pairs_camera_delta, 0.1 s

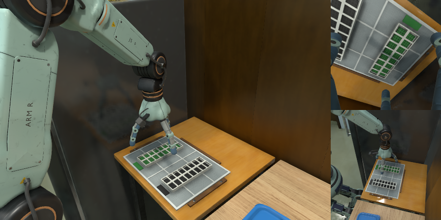R -24 95 778, 8 88 47, -60 -33 73, 142, tips 0 -82 146, 71 41 146, -72 41 146. Base. Camera 1332, -7 -89 -46

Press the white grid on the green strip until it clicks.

position x=-18 y=-24 z=-26 rotation rx=-0.2 ry=-0.1 rz=+0.1 thumb thumb_x=+0 thumb_y=+0 thumb_z=+1 index index_x=-1 index_y=+0 index_z=+0 middle middle_x=+0 middle_y=+0 middle_z=+0 | base forward=+0 left=+0 turn_left=+0.0
